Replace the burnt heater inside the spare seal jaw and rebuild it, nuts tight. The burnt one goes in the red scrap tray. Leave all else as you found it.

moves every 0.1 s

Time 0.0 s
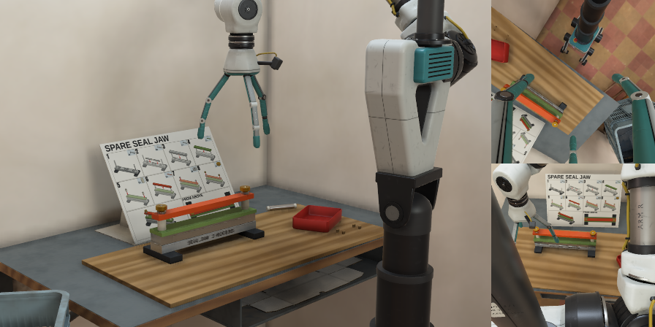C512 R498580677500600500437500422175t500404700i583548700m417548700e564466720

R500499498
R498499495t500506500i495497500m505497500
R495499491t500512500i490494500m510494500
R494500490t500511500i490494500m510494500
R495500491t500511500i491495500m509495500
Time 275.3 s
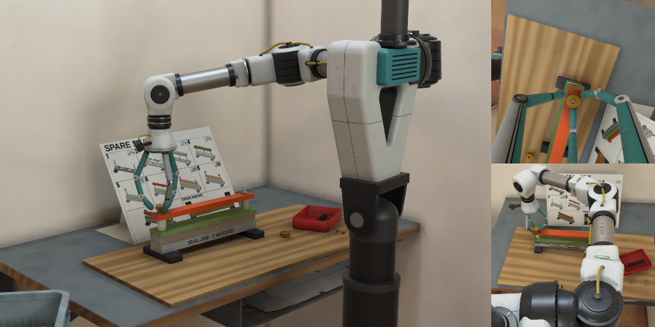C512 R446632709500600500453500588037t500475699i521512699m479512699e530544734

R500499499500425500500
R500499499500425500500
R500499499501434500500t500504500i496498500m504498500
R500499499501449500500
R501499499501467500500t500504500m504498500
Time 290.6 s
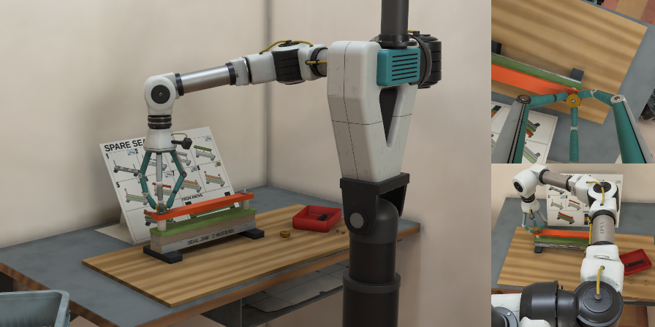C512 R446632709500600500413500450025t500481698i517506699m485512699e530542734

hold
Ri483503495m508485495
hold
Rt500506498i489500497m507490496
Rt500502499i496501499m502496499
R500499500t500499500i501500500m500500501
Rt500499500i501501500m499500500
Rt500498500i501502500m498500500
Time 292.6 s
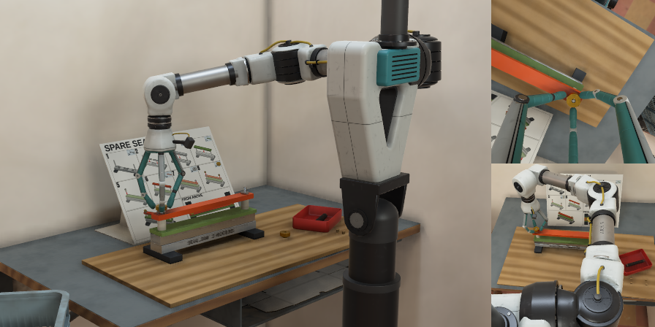C512 R446632709500600500428500430032t500477699i518511699m481511698e530543734

R500499499500443500500i505502501
R500499499500442500500
R500499499501442500500
R500499498501444500500t500504500i497499500m503498500
R500499498501453500500t500506500i496498500m505497500
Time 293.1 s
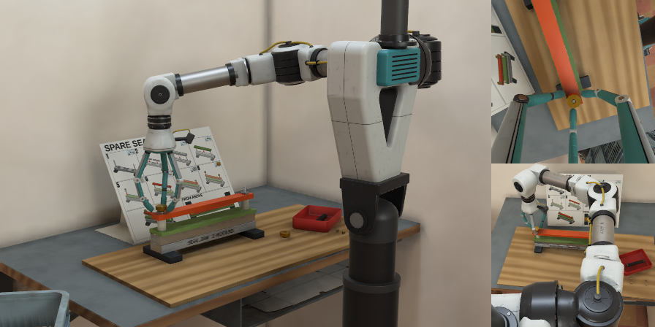C512 R446632709500600500499500400038t500475700i522513700m478513700e530543734

R500499498500465500500t500506500i496498500
R500499498500479500500t500504500i496498500m504498500
Rt500504499i496498499m504498499
Rt500509497i490494497m511494497
Rt500514495i484490494m517490494
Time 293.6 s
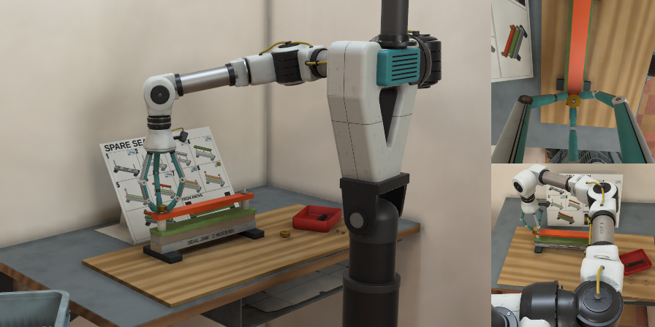C512 R446632709500600500530500405026t500481700i518511699m483510700e530543734

Ri484490494m517490494
Rt500512496m515491494
R501498499500512500500t500511497i486491495
R501498499500534500500m515492495
R501498499500555500500
R501498499500568500500i485493495m513490495
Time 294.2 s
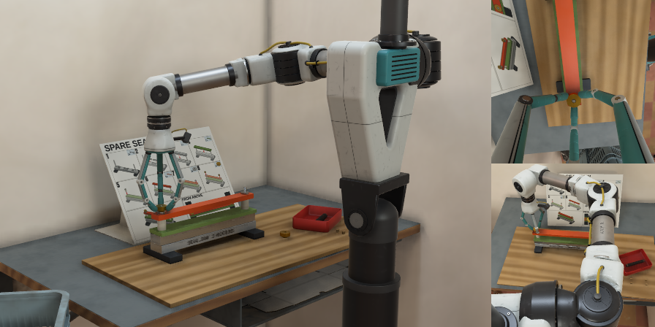C512 R446632709500600500504500400024t500483699i519507699m486512699e530543734

R502498498500572500500t500510497i483497495m510487495
R501498498500574500500i483502496m507483495e498498499
R500499498500562500500t500508498i484507497m505482496
R499498498500541500500t500506498i487508498m503484497
R499499499i489506498
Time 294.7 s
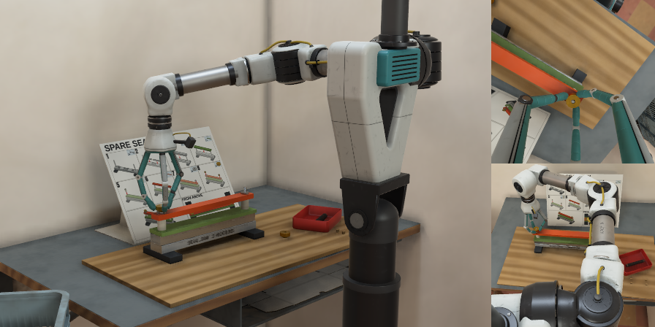C512 R446632708500600500425500434024t500481699i516508699m488515699e530543734

R500499500i492502498m502486497
Rt500511497i486498496m508487496
Rt500515495i480494493m513484493
Rt500511497i485495495m511488495
Rt500503499i495499499m503496499
Rt500499500i501501500m499500500
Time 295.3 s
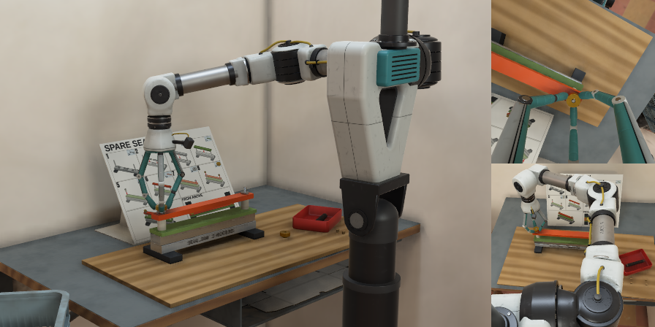C512 R446632709500600500421500438025t500482699i517510699m485510699e530542734

Rt500498500i501501500m499501500
Rt500498500i502502500m498501500
Rt500498500i502502500m498501500
Rt500495500i505503500m494502500
Rt500493500m493503500
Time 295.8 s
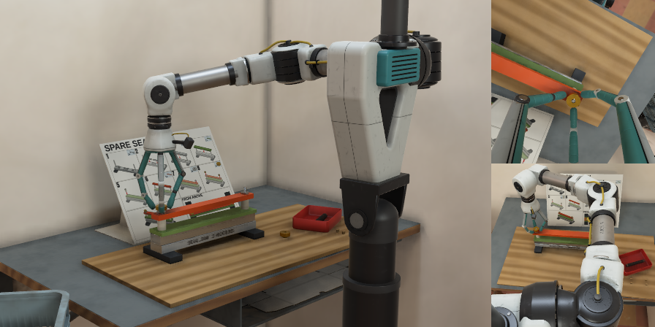C512 R446632709500600500421500439034t500477699i521512699m481512699e530542734

Rm495502500
hold
Ri501500500
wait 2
R500499499500482500500t500501500i498499500m502498500
R500499499500465500500t500508498i490494497m511493497
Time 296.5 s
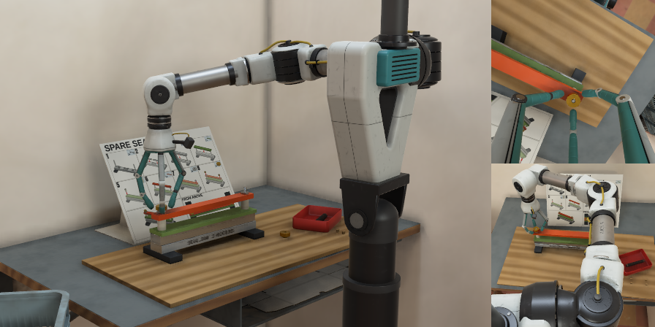C512 R446632709500600500423500436043t500472699i524514699m476514699e530542734

R500499499500450500500t500502500i498499500m503498500
R500499498500444500500t500499501i502502501m497502501
R501499499501442500500i505503502
R500499498501444500500t500502500i499499500m502499500
R500499498501453500500t500508500i493496500
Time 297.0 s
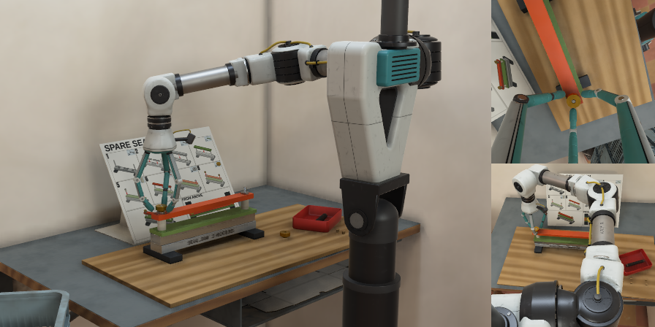C512 R446632709500600500492500400035t500476699i521512699m480512699e530543734

R500499498500465500500t500505500i496497500m504497500
R500499499500479500500t500505500i496498500m504498500
Rt500501500i501500500m504498500
Rt500503499i496497499m504498499
Rt500510497i486491495m513492495
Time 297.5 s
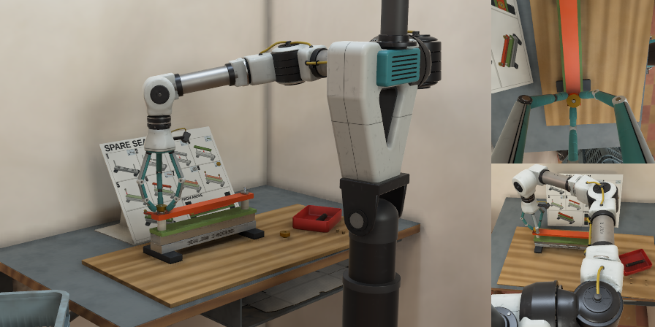C512 R446632709500600500517500401025t500482699i517510699m483509699e530543734

Rt500514495i480488492m518489492
Ri481489493m518490493
R501498498500509500500i481490493m518490493
R501498498500526500500t500513496i480489493m518489493
R501498498500543500500i480489492m519488492
R501498498500553500500t500516495i476489491m521486492
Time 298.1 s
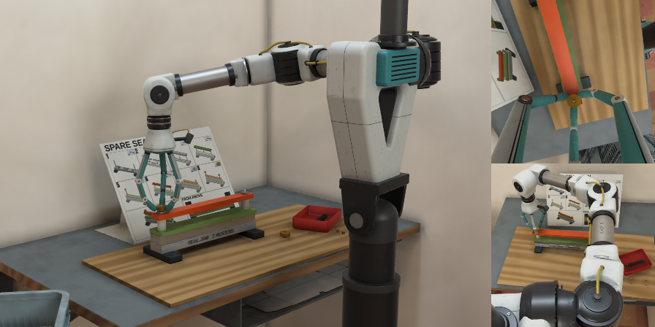C512 R446632709500600500496500400024t500483699i518507699m485511699e530543734

R501498498500557500500t500518494i472490489m522484490
R501498498500558500500i470494489m522480489
R500498498500549500500i469498490m519477490
R500498497500532500500i468503490m516473490
Rt500518494i470505491m515470490
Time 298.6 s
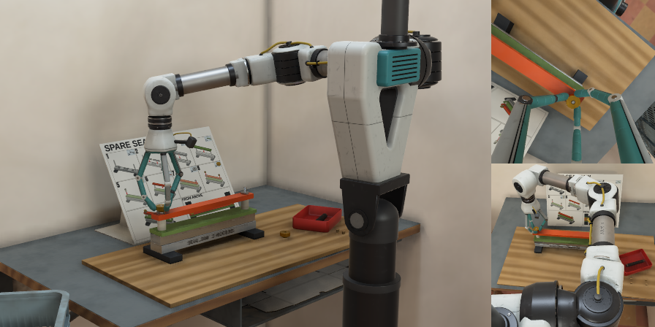C512 R447632709500600500431500427022t500483698i516500698m489517698e530543734

Ri471508491m513468489
Ri471509491m512466489
hold
Rt500514495i480500494m514478492
Rt500505498i493501498m504492498
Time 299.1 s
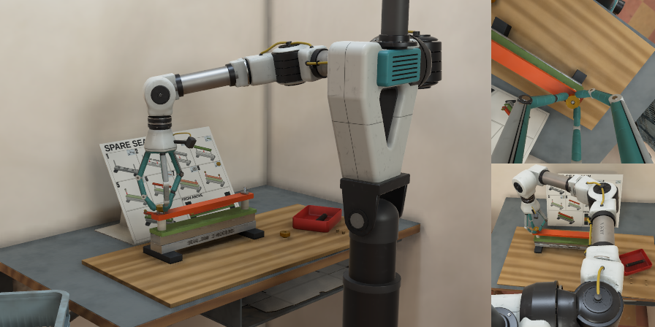C512 R447632708500600500430500429023t500482698i516502698m489516698e530543734

Rt500499500i500499500m499500500
Ri501501500m498501500
Rt500499500m497500500
Rt500498500i500502500m497501500
Rt500494500i504506500m494501500
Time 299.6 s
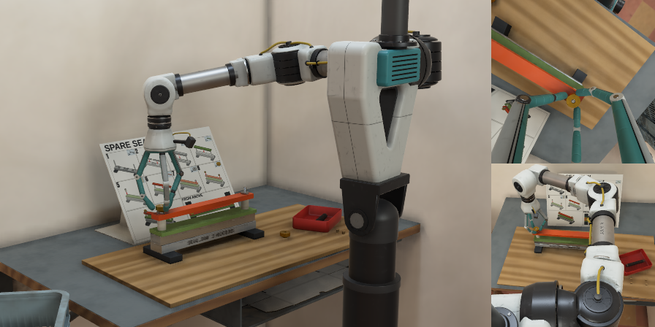C512 R446632709500600500429500429030t500479699i520502699m486518699e530543734

R500499499t500491500i508512500m491500500
Rt500493501i507512501m491498501
Ri503506501m494498501
Ri499502501m497498501
hold
Ri499500500
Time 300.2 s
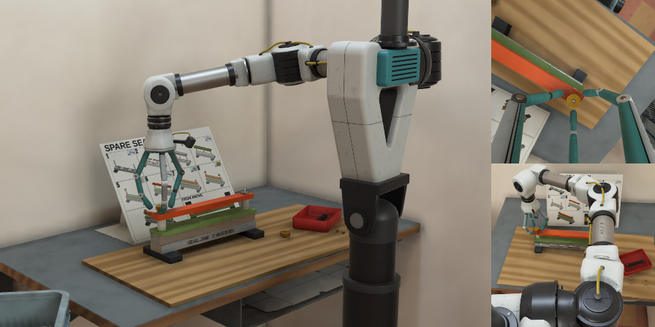C512 R446632709500600500429500429046t500471700i525515700m475515700e530543734

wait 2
R500493498500499500500
R500486498500497500500t500502500i498499500m502498500
R500474499500492500500t500506498i493496498m507495498
R503467499500488500500t500502500i498499500m501499500
R509467503500484500500
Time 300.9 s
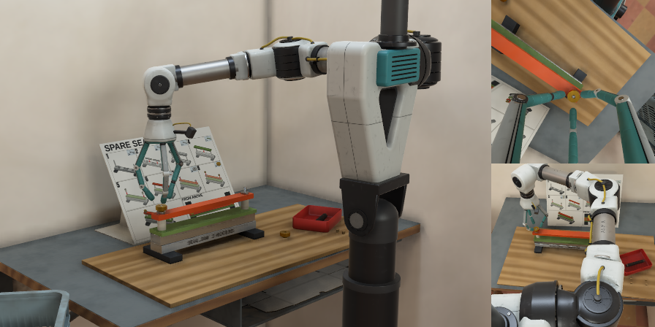C512 R446626709500600500434500425036t500475699i521512699m479512699e531540735

R518474507500482500500
R531487514500480500500e527490522
R543498521500479500500
R554507526500478500500
R561510529500478499500
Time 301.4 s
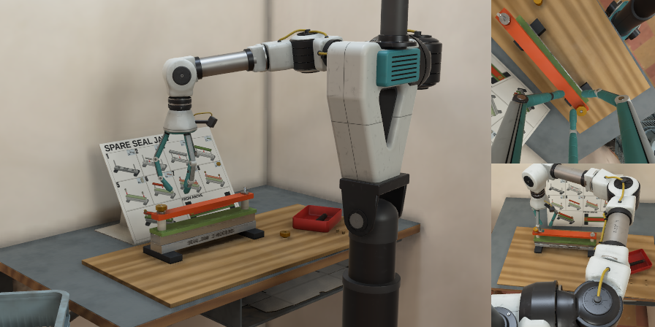C512 R461621716499600500460500409041t500473700i523513700m477513700e542536744

R564511530500478499500
R564511531500477499500
R565512531500477499500
R565512531500476499500
R566512531500476499500e568500518
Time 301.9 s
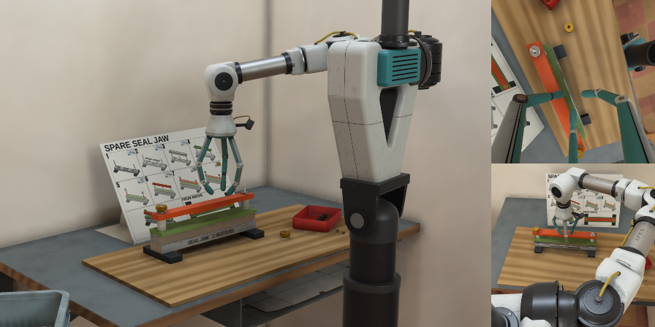C512 R486626729500600500490500400041t500473700i523513700m477513700e567538755

R565511531500476500500
R565511532500477500500
R565511531500477499500
R564515531500477499500
R562520530500478499500
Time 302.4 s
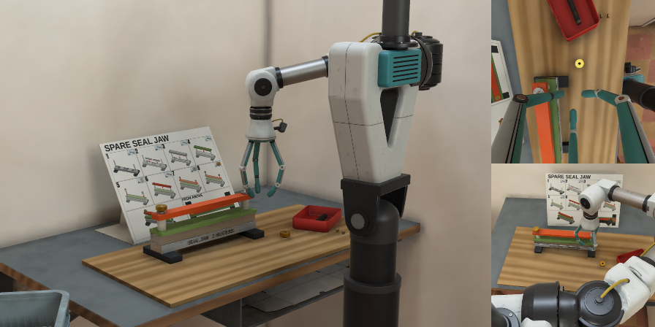C512 R512632743500600500523500403041t500473700i523513700m477513700e595538759

R555532526500478499500
R545541521501479500500e540510495
R531547514501479500500
R518546508501480500500
R509538503500481500500
